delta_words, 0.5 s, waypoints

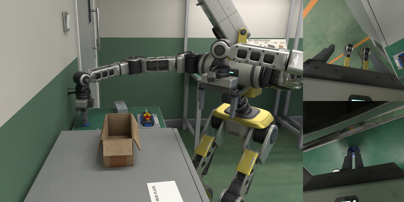R -307 487 1156, 0 100 0, 1 0 100, 9. L 226 314 864, 0 100 0, -73 0 69, 110. Base. Camera 503, 0 31 95, 100 -1 0

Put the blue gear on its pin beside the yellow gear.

R right 65 up 42 away 15 cw 22 close 9 L right 0 B500500500
